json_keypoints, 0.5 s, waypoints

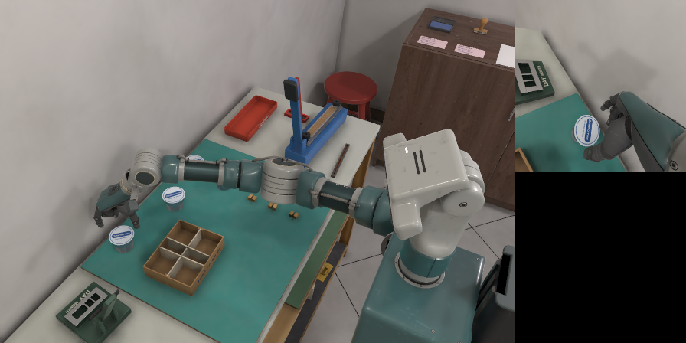R 769 5 904, 0 0 -100, 89 45 0, 54, tips 15 0 125, 15 94 126, 7 43 74, -10 40 66, -22 39 60. Base. Camera 94 513 1838, 33 -64 -69, -88 -47 1
{"arm": {"points": [769.4, 4.9, 1024.0, 736.3, -11.5, 904.0, 802.2, 22.0, 904.0], "thumb": [15.1, -0.4, 124.7], "index": [14.9, 93.9, 125.6], "middle": [6.6, 43.2, 74.2], "ring": [-10.0, 40.3, 66.0], "little": [-21.7, 39.1, 59.5]}, "base": [0.0, 0.0, 0.000]}

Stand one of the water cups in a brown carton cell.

{"arm": {"points": [769.4, 4.6, 1023.6, 724.0, -17.9, 903.7, 814.2, 27.8, 903.6], "thumb": [15.0, -10.9, 123.2], "index": [22.2, 104.0, 124.7], "middle": [5.1, 81.8, 120.8], "ring": [-10.0, 40.3, 65.6], "little": [-21.5, 39.0, 59.5]}, "base": [0.0, -0.1, 0.000]}
